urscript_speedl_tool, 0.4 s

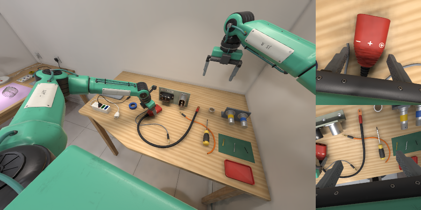R 289 303 499, 0 100 0, 92 0 -40, 110. L -49 604 547, 19 97 17, 66 1 -75, 80. Camera 651, 0 71 70, 100 0 0

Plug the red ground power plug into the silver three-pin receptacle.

speedl(in_tool([-0.001, 0.000, -0.001, 0.00, 0.00, 0.00]), a=5) # right
rq_move(0) # right
speedl(in_tool([-0.011, 0.000, 0.056, 0.01, 0.01, -0.02]), a=5) # left
rq_move(87) # left
